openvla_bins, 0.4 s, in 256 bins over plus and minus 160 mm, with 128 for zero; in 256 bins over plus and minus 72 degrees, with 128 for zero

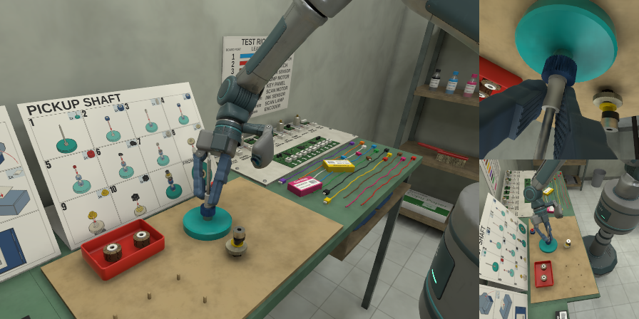R -63 85 689, -24 94 -24, 95 18 -24, 14. Base. Camera 1248, 6 -91 -41

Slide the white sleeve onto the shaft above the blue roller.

128 128 129 128 128 128 82 128 128 128
